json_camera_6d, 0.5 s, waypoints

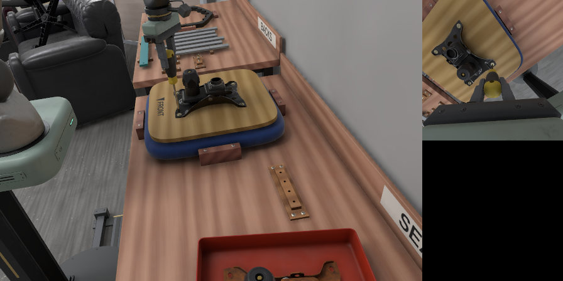R -120 -226 964, 11 81 58, -47 56 -69, 31. Base. Camera 624, -11 -81 -58
{"arm": {"position": [-0.120, -0.226, 0.964], "rotation": [0.877, 0.192, -0.440, -0.467, 0.559, -0.686], "gripper": 0.031}, "base": [0.000, 0.000, 0.000]}

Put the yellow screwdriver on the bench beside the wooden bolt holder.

{"arm": {"position": [-0.085, -0.231, 0.913], "rotation": [0.258, 0.540, -0.801, -0.959, 0.242, -0.146], "gripper": 0.028}, "base": [0.000, 0.000, 0.000]}
